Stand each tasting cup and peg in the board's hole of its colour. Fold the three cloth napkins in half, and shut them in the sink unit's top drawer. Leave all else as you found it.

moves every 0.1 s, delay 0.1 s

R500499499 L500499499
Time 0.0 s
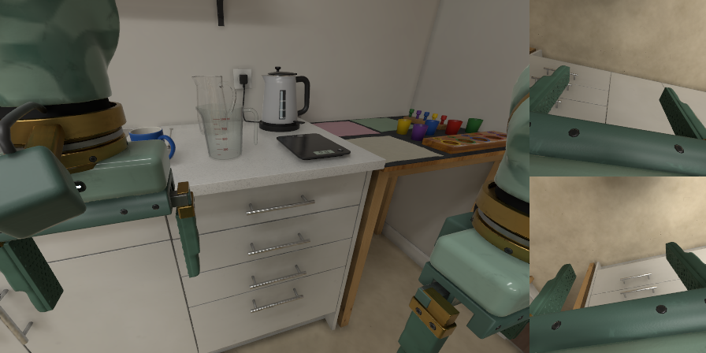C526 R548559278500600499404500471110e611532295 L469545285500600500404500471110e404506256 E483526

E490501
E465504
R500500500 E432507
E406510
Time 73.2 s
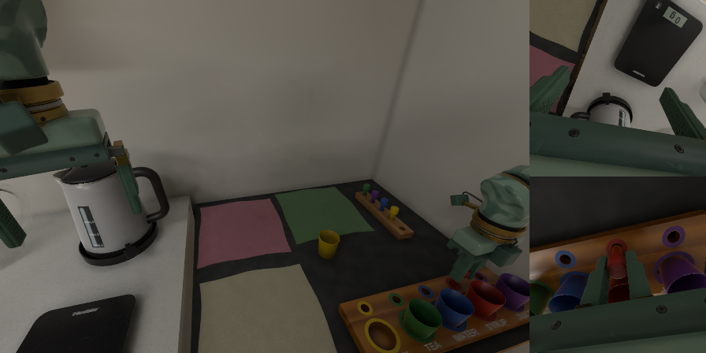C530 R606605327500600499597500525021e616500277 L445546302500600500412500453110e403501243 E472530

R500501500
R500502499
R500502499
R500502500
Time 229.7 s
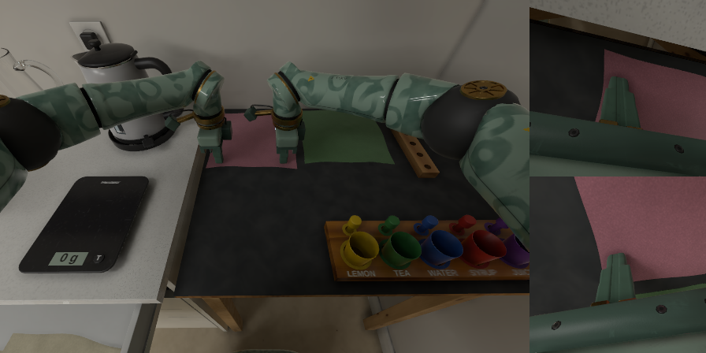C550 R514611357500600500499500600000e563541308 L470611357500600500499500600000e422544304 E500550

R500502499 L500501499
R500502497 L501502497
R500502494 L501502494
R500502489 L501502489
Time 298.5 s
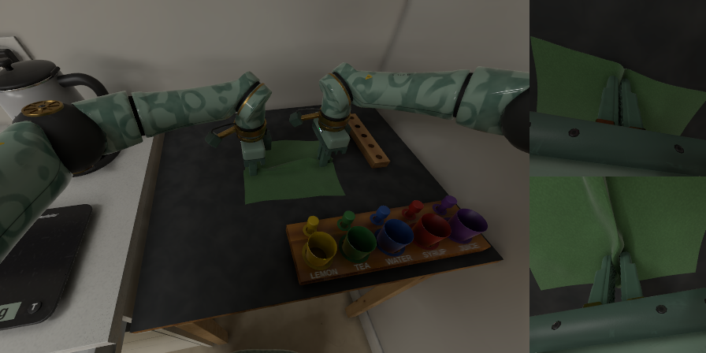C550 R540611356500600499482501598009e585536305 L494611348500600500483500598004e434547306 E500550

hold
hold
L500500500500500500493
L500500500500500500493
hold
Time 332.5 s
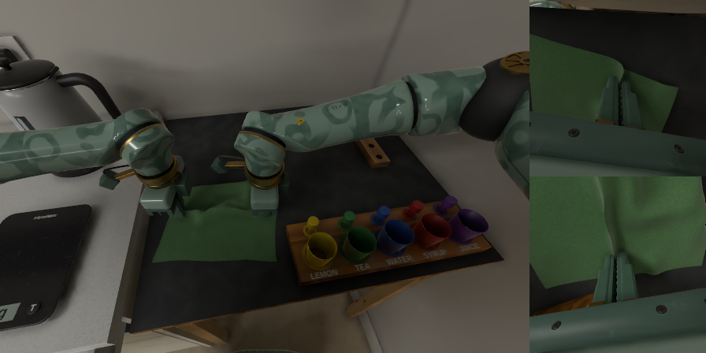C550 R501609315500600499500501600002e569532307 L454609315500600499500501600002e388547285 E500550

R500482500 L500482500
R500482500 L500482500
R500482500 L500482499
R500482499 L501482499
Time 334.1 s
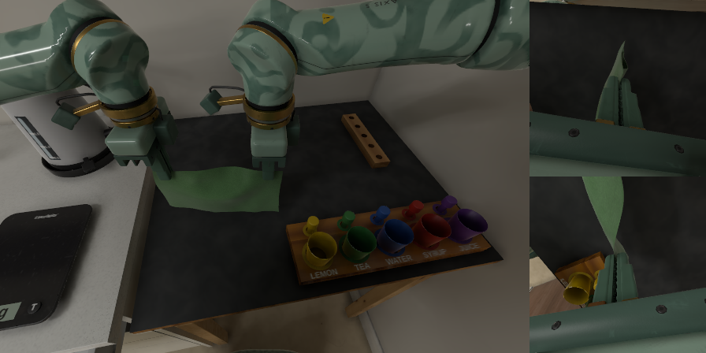C550 R503578317500600499500501600002e573513304 L456578317500600499500501600002e390530288 E500550

R505484505 L506484504
R505483504 L506484504
R506484504 L505484505
R506485505 L505485505501500500500
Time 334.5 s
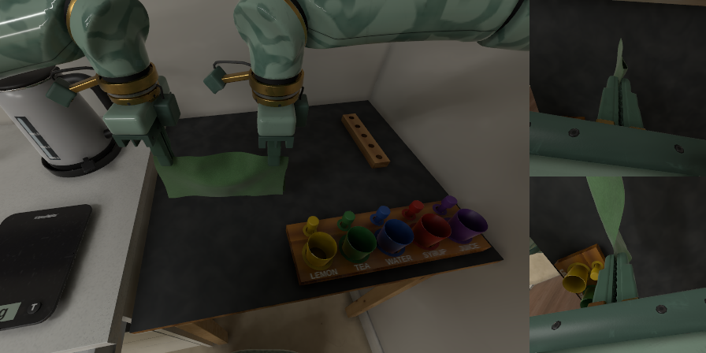C550 R506570320500600499500501600002e574509302 L458571320500600499500501600002e393526290 E500550

R505486504 L505486504
R503489503 L504489503
R502493502 L503493502
R501497501 L501497500
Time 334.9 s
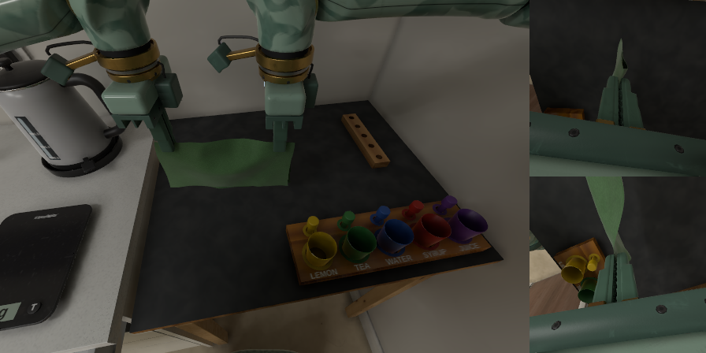C550 R508565322500600499500501600002e576506300 L460565322499600500500500600002e396522291 E500550

hold
hold
hold
hold
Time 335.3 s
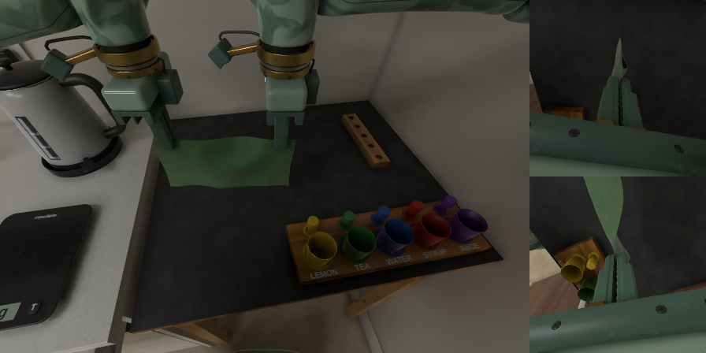C550 R508564322500600499500501600002e576505300 L460564322500600500500500600002e396522291 E500550

hold
hold
hold
hold
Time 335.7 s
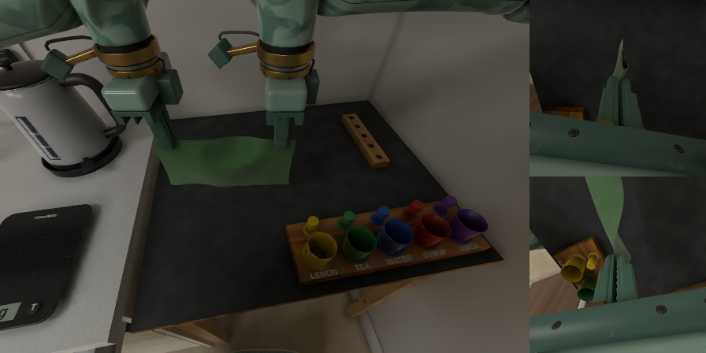C550 R508564322500600499500501600002e576505300 L460564322500600500500500600002e396522291 E500550

hold
hold
B498500502
B489500507
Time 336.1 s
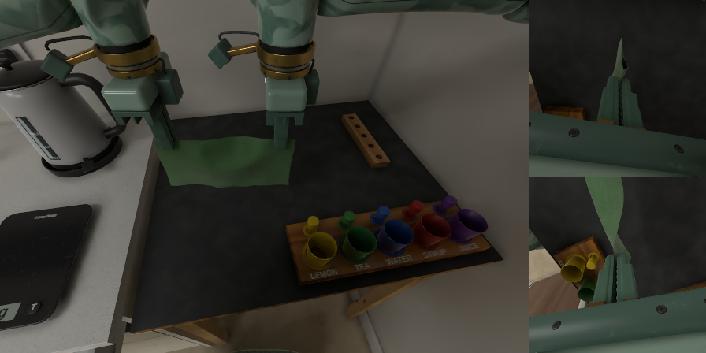C550 R508564322500600499500501600002e576505300 L460564322500600500500500600002e396522291 E500550

L500499499 B476501514
B464502521
R499497495 B454501528
B447501533
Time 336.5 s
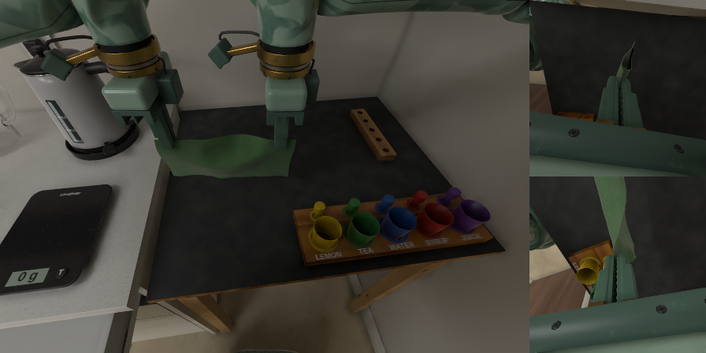C550 R508564322500600499500501600002e576505300 L460564322500600500500500600002e396522291 E500550

B442501536
B439501538
B440501537
B444501534
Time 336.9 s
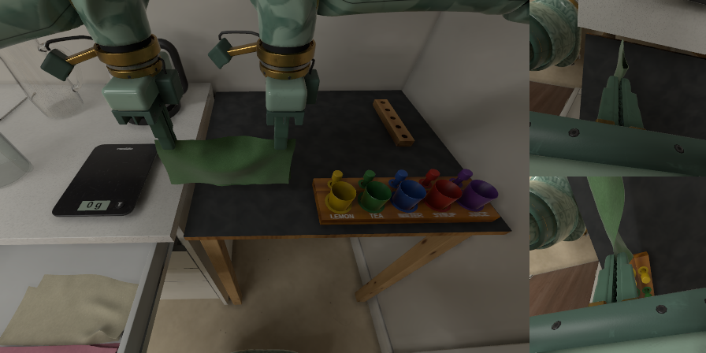C550 R508564322500600499500501600002e577505303 L460564322500600500500500600002e397522296 E500550

B451501530
B460501524
R501501502500500500500 B472501517
B485501510
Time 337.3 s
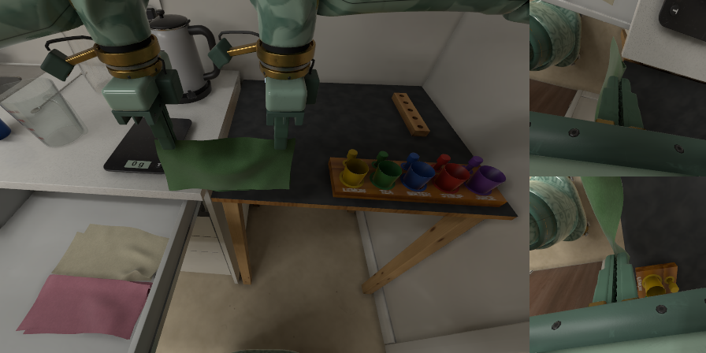C550 R508564322500600500500500600002e576505301 L460564322500600500500500600002e396522292 E500550

B494502504
B496507502
B492514505
R497498497 B487520508
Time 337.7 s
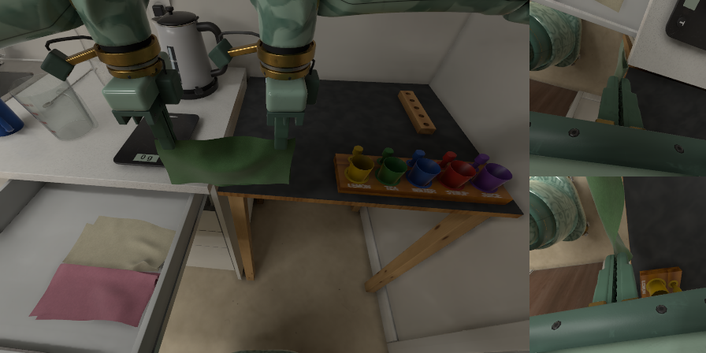C550 R508564322500600499500501600002e576505300 L460564322499600499500501600002e396522291 E500550

B484526510
B481532512
R500500500 B478536513
B477538514
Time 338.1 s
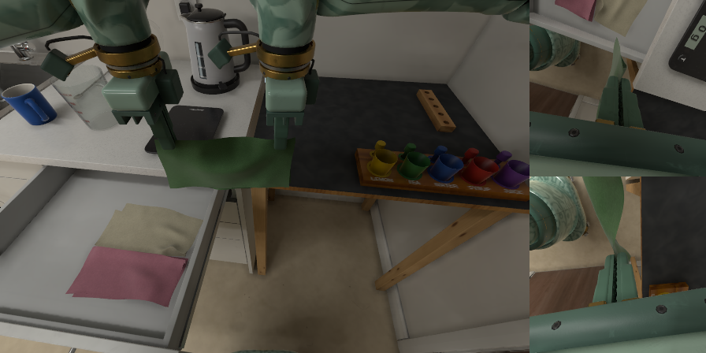C550 R508564322500600499500501600002e578505301 L460564322499600500500500600002e398522293 E500550

B476539515
B475539515
B477537514
B479534513
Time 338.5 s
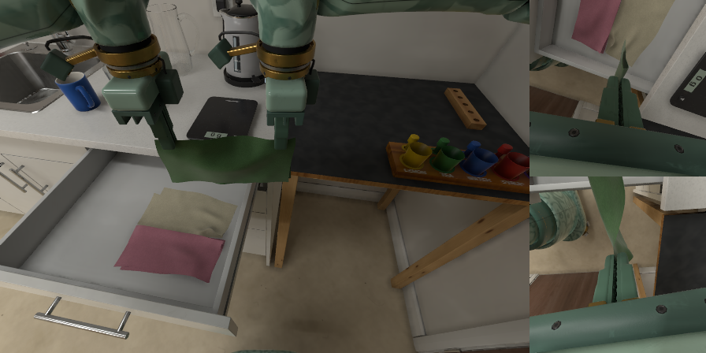C550 R508564322500600500500500600002e576505300 L461564322500600500500500600002e396522292 E500550

B481529512
B485524509
B489518507
B494511504
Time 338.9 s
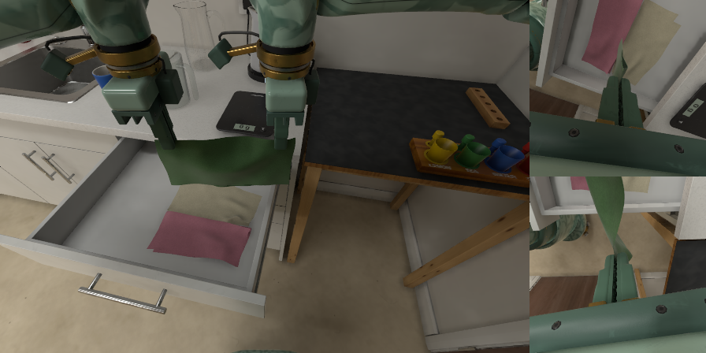C550 R508564322501600500500500600002e577505301 L461564322500600500500500600002e397522293 E500550

B498505501
B501508500
B504517500
B506528500
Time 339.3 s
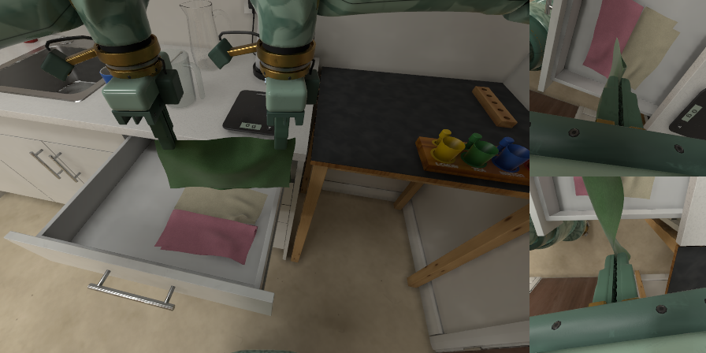C550 R508564322500600500500500600002e575505300 L460564322499600500500500600002e396522291 E500550

B508538500
B510547500
B512553500
B513557500
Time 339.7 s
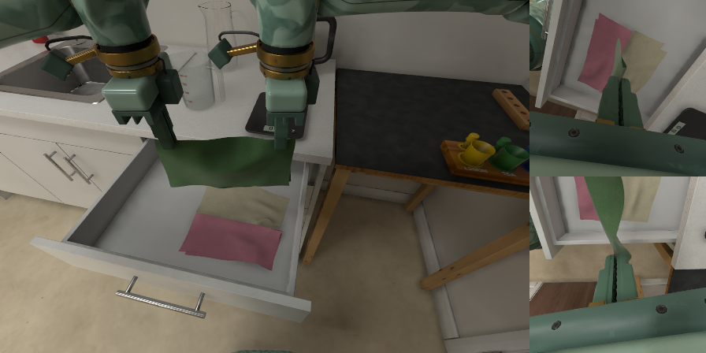C550 R508564322500600500500500600002e578505300 L460564322499600500500500600002e399522291 E500550

B513560500
B513561500
B512559500
B511554500
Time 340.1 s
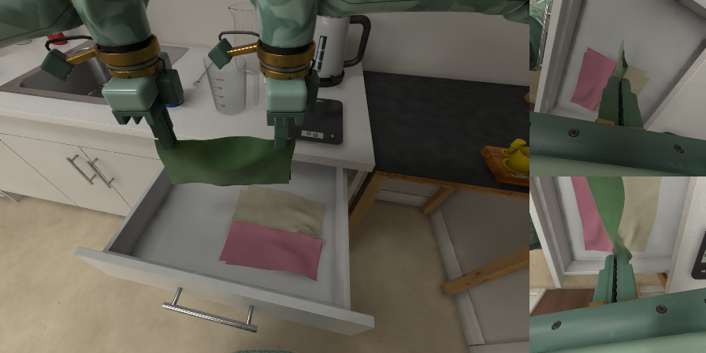C550 R508564322500600499500501600002e579505299 L460564322500600500500500600002e400522291 E500550

B510547500
B509540500
B507531500
B504520500
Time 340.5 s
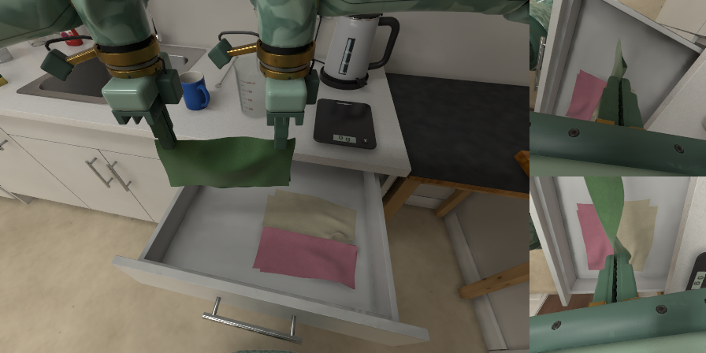C550 R508564322501600499500501600002e578505300 L461564322500600500500500600002e398522291 E500550

hold
hold
hold
hold
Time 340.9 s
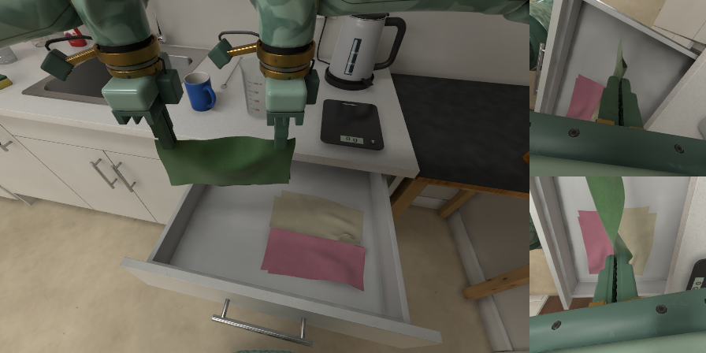C550 R508564322500600500500500600002e575505300 L460564322499600500500500600002e395522291 E500550

hold
hold
hold
hold
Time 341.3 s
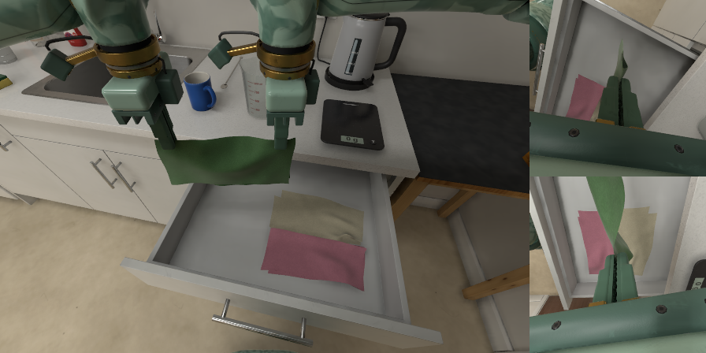C550 R508564322500600499500501600002e576505300 L460564322500600500500500600002e396522291 E500550

hold
hold
hold
hold
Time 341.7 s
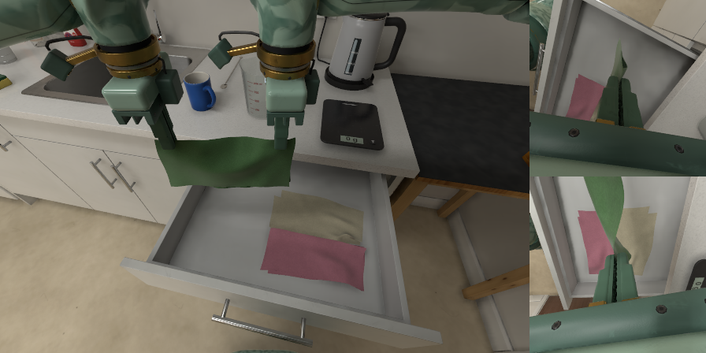C550 R508564322500600499500501600002e576505300 L460564322500600500500500600002e396522291 E500550

hold
hold
R499503496499501500500 L500503498499501500500
R499508492499502501500 L499508496499502500500
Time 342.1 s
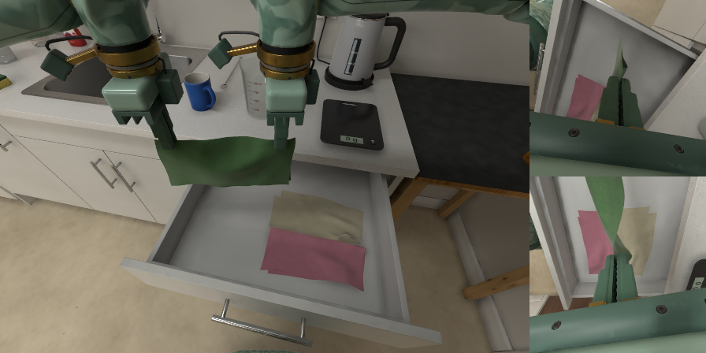C550 R508564322500600499500501600002e576505300 L460564322500600500501500600002e396522291 E500550

R498514488498504501500 L498514495498504500500
R498518484497505500500 L498518493497505500500
R497520483497506500500 L497519492497505500500
R497520483497506501500 L497519492497506500500
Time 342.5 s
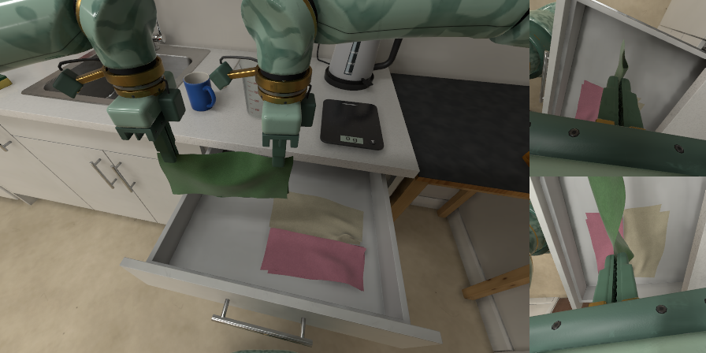C550 R507571316500600496507504600002e576509301 L460571319499600496507504600002e395525291 E500550

R497519482496505501500 L498519492496506500500
R497519483496505501500 L499520492496505500500
R497520484496505501500 L498520492497504501500
R496521484496504501500 L497520491497504501500
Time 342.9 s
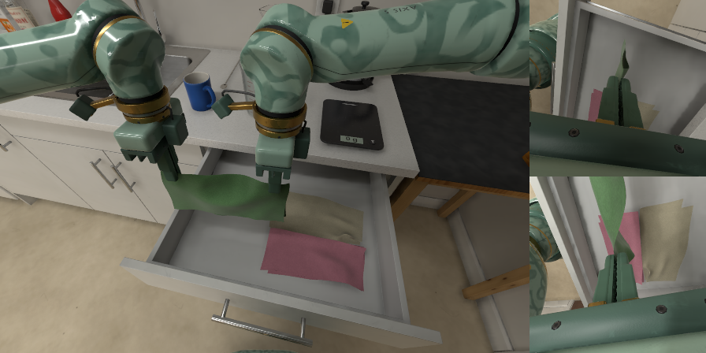C550 R506580309498600490515510598002e577515303 L459580316499600490515510598002e394530291 E500550

R497521484496503501500 L498521489496503501500
R497521486496502501500 L498521488495502501500
R497521486495501501500 L498521489495502501500
R497522486495501501500 L497521489495502501500
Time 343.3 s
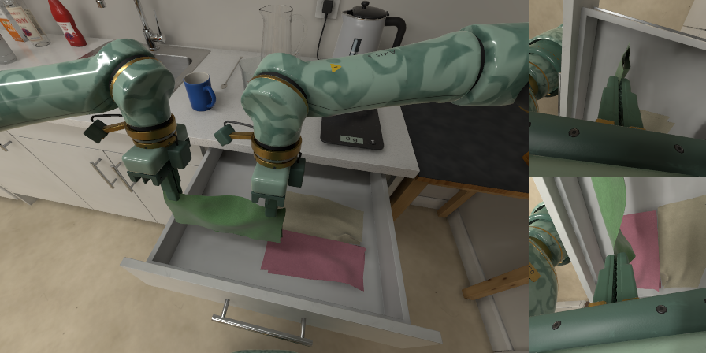C550 R504590302497599484519516597002e576523305 L458590312496599484519516597002e393535291 E500550

R497522487495501501500 L497522488496501501500
R497522487496501501500 L498522488496500500500
R498521488497501501500 L498521489496500500500
R498519490497500501500 L498519491497500501500
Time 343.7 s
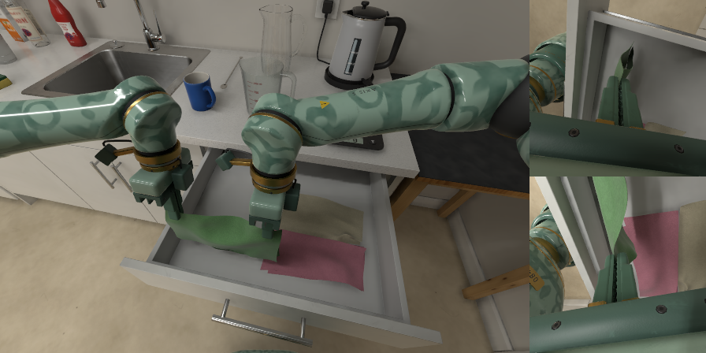C550 R503600297495597477520523595002e576531306 L457600307496597477520523595002e393541290 E500550

R499514493 L499514493
R500509496 L499509495499500500500
R500504497 L499504497
hold
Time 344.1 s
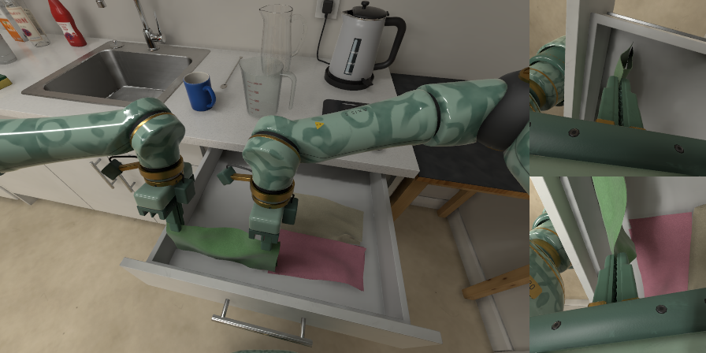C550 R502605294495597475520525595002e575536307 L456605304495597475520526595002e392544290 E500550

R500500500499500500500
hold
hold
R500499499
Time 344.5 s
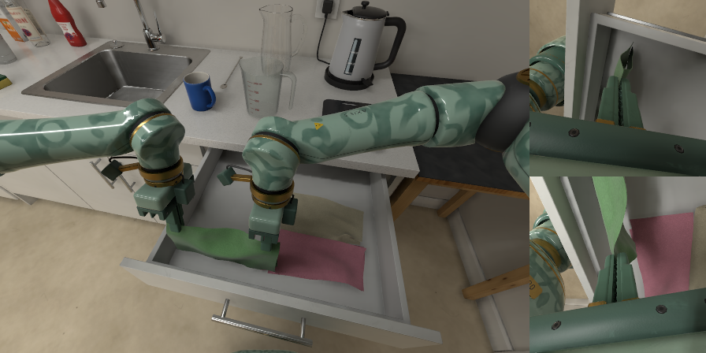C550 R502605294495597474520526594002e575536307 L456605304495597475520526595002e392545289 E500550

R500500499
R501503500 L501503500
R501506502 L501506502
R502508506 L502509505499500501500
R502510509 L502510508
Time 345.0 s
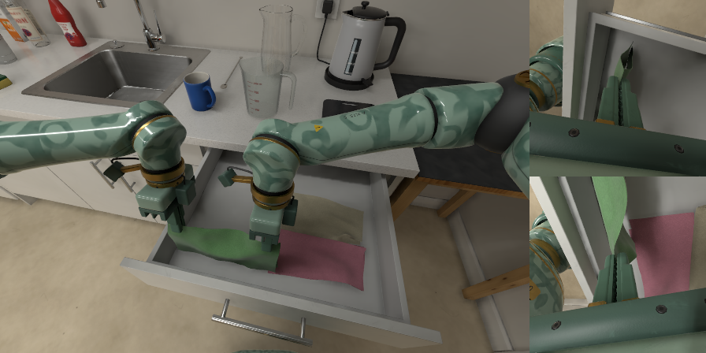C550 R503607294495597474520526594002e575537307 L456607305495597475520526595002e393545290 E500550

R503510511 L502510511
R503508513500500501500 L503508513
R503508513 L503508513500500500500
R504508512499500500500 L503508513499500500500
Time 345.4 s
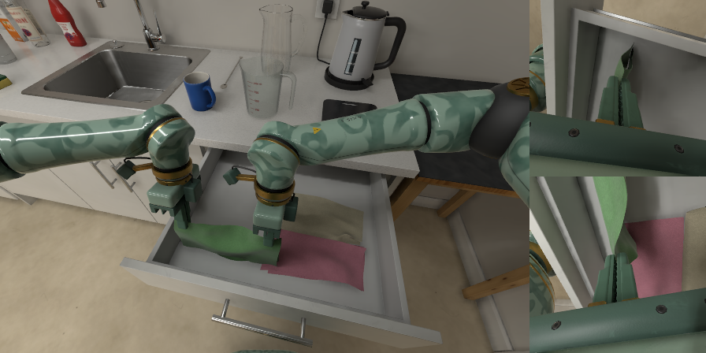C550 R504611299494596474520527594002e576539307 L457611309494596474520527594002e396547292 E500550

R503509512 L503509512
R503509512499500500500 L503510511499500500500
R503510511 L502510511
R503510511499500500500 L502510512499500500500
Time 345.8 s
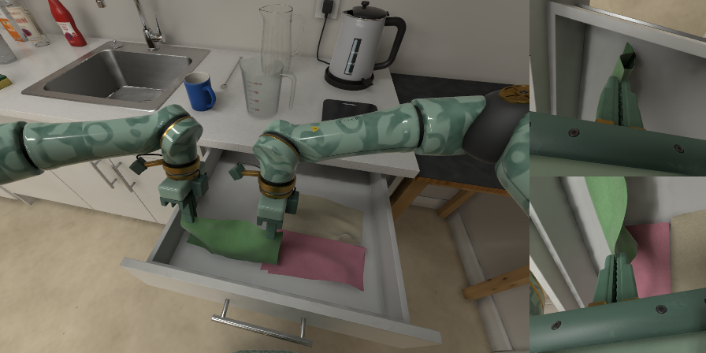C550 R505615305494596472520528594002e575542306 L459616315494596472520529594002e400549294 E500550

R502510511 L503510511499500501500
R502510511499500501500 L502510511499500501500
R503510511499500501500 L502510511499500500500
R503511511499500500500 L503510510499500500500
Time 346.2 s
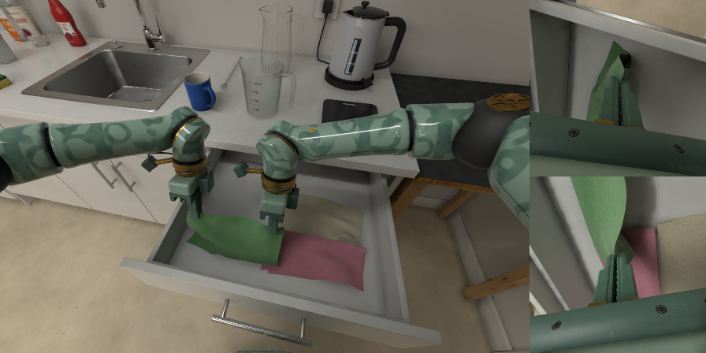C550 R506620310493595470520530593002e574544306 L459620320493595470520531593002e405551297 E500550

R502511510498500500500 L503511510499500500500
R502510510 L502511511499500500500
R503511511499500500500 L502511511499500501500
R503511510498500500500 L503511510499500501500
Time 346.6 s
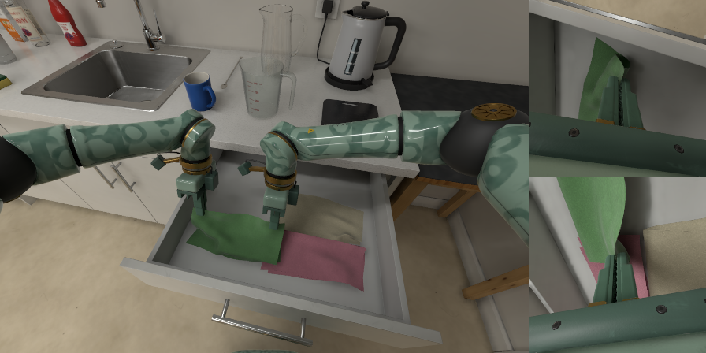C550 R507625315493594468520533592002e572547306 L461625325493594467520533592002e410553299 E500550

R502510510 L503510510498500500500
R502510511499500501500 L502510511
R503510512499500501500 L502510512499500501500
R503509512 L503509512
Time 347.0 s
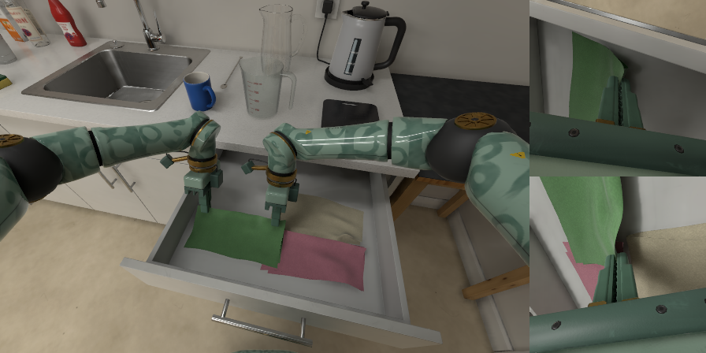C550 R508630320493593465519536591002e569551306 L462630330493593465519536591002e417556301 E500550

R503508511499500500500 L503508511
R502507510 L502507510500500500500
R501504508 L501505507
R502502505 L501503504
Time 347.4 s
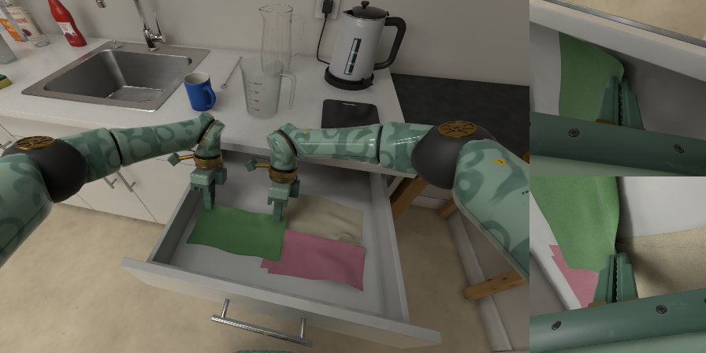C550 R509634325492593464519537591002e566554306 L463634335492593463519537591002e424558302 E500550

R501501502 L501501502
hold
hold
R500499499500500500518 L500499500500500500518
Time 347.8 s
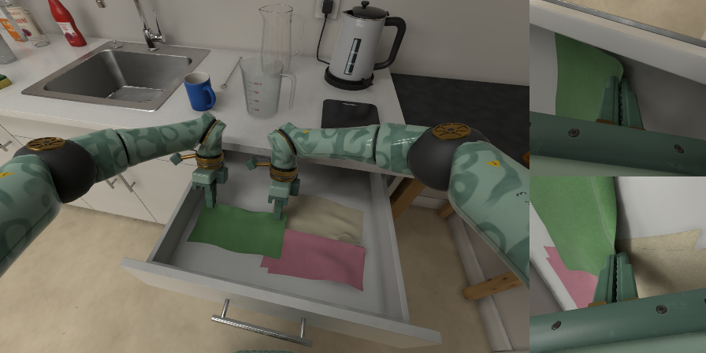C550 R509635327492593464519537591002e565554306 L463635337492593464519537591002e426559302 E500550

R500498499 L500498500
R500497500 L500496500
hold
R500498500 L500498500
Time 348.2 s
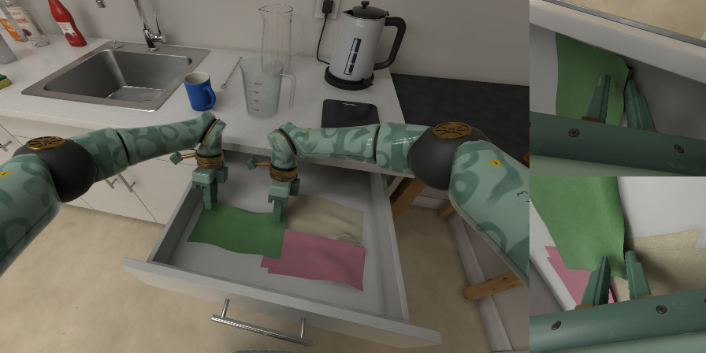C550 R509635327492593464519537591020e565554306 L463635337492593464519537591020e426558303 E500550

R501496502501500500500 L501496502
R501491504502500499500 L501491504502500499500
R501482506503500499500 L501482505504500499500
R501475506505500499500 L501473506506500499500
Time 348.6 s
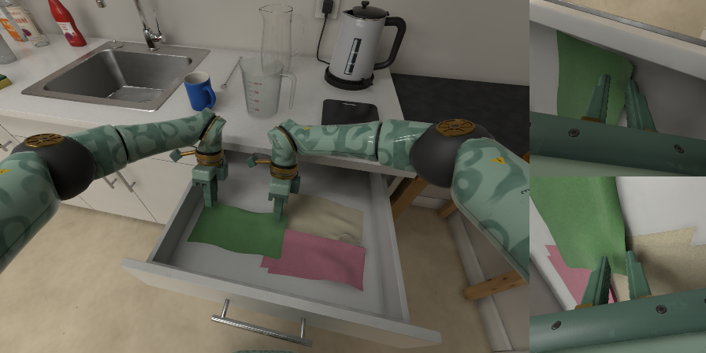C550 R510633328493593465519536591020e565552306 L463633338493593465519536591020e426557303 E500550

R501472502506500499500 L501469502507500498500
R500472497507500498500 L500469496508500498500
R499471495508500498500 L498470493508500498500
R498472493508500498505 L497471492508500498507
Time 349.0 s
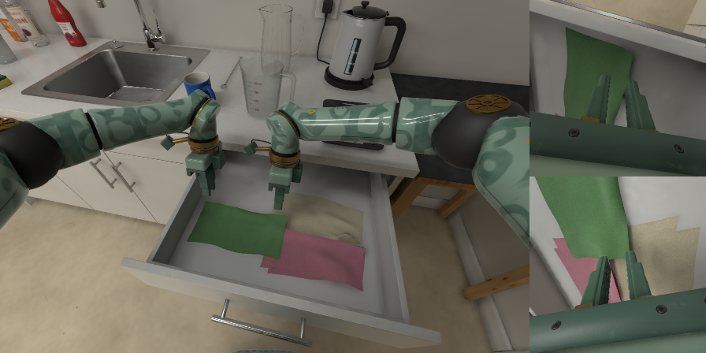C550 R510621329495596474520527594020e570543307 L464620339495597475520525595020e417550302 E500550

R498473490507500499500 L494471491506500498500
R497474487505500499512 L491473489504500499517
R496476484504500499500 L488475487503500499500
R494478481503500499510 L485476486502500499510
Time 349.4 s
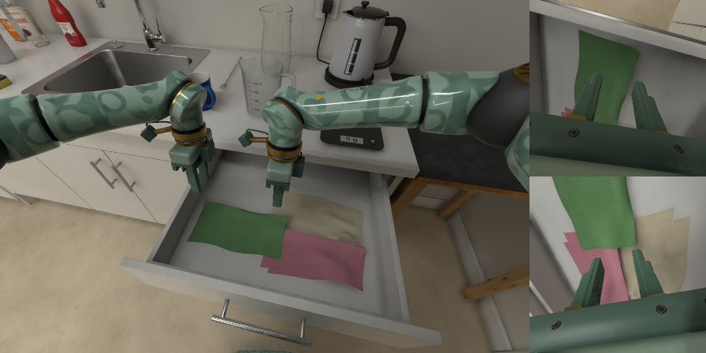C550 R509609325497599485520515597035e574534307 L461607335497599486521515597037e406543298 E500550

R494479481502500499500 L484476486502500500500
R495479481502500500511 L484476486502500500510
R495479480502500500500 L485477486502500500500
R494478479502500499510 L485477486502500500511
